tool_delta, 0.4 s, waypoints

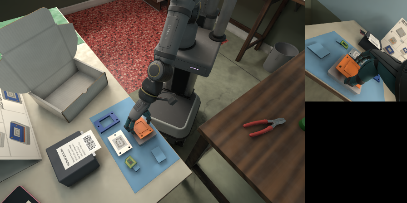R -31 568 297, 8 99 -14, -82 -2 -58, 54, tips 13 4 105, 18 71 105, 4 71 105. Base. Camera 604, 2 81 58, 100 -2 0

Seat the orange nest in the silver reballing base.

R501499497502489500485t500503500i500498500m500499500
